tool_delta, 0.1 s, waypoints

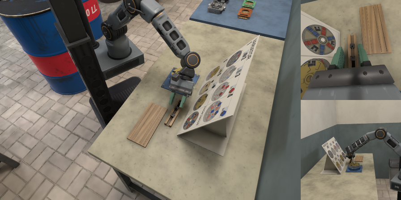R 78 639 468, -34 59 -74, -91 0 42, 37. Base. Camera 706, -4 79 61, 100 5 0

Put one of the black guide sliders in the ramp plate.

R510496522492499506500 B500500500
